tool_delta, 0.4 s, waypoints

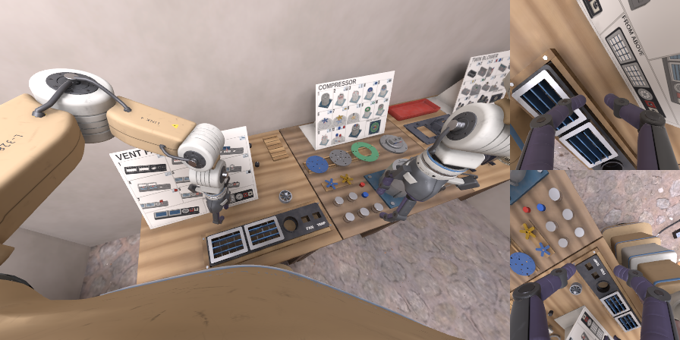R 323 396 184, 0 100 0, -28 0 -96, 50, tips 0 -34 146, 0 33 146. L -106 551 221, 0 100 0, 25 0 97, 24, tips 0 21 146, 0 -20 147. Base. Camera 646, 0 81 58, 100 0 0

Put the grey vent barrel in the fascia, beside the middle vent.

R499500500500500500501t500500500i500500500 L501500500500500500501t500500500i500500500 B504494464
